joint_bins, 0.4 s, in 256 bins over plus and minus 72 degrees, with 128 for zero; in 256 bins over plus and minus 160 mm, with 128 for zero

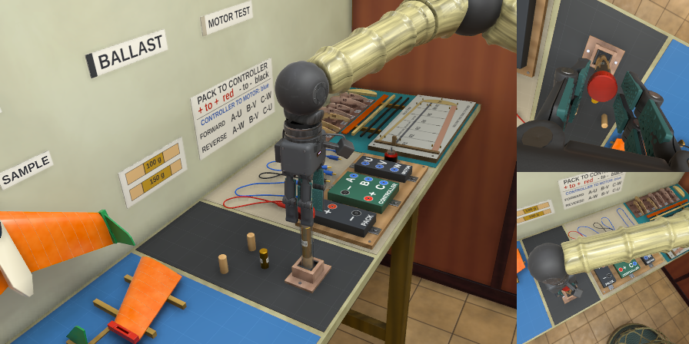R joints 115 -15 84 81 -65 -82 70, 533 428 1028, 0 1 -100, -39 92 1, 41. Torso joints 554. Camera -6 927 1518, 70 -52 -49, -63 -77 -8

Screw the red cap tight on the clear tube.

120 128 136 128 119 121 49 94 128
